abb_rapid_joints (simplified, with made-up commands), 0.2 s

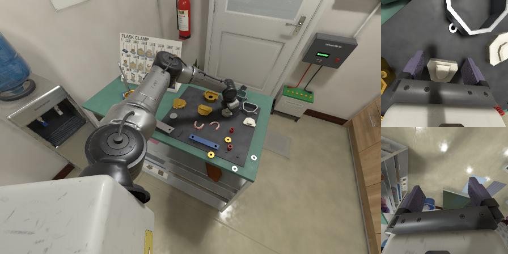R joints 99 62 -89 109 97 -98 47, 479 -335 299, 0 0 -100, 0 -100 0, 94. L joints 70 78 -99 75 87 -42 17, 479 660 32, 32 10 -94, 29 -96 0, 82. Torso joints 413. Base. Head 83 53. Camera 169 74 675, 7 60 -80, 99 -12 0
T_ROB_R: MoveAbsJ [99.4,62.4,-88.6,109.4,97.3,-97.7,47.5], v10, fine, tool0;
T_ROB_R: g_MoveTo 94.0;
T_ROB_L: MoveAbsJ [70.0,78.2,-99.2,75.3,87.0,-42.0,17.3], v10, fine, tool0;
T_ROB_L: g_MoveTo 81.7;
Set_torso [413.5];
Set_base [0.0,0.0,0.0];
Set_head [83.1,52.7];

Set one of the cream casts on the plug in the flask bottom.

T_ROB_L: MoveAbsJ [70.0,78.2,-99.2,75.4,86.5,-42.0,17.6], v10, fine, tool0;
T_ROB_L: g_MoveTo 41.7;
Set_head [83.0,52.7];
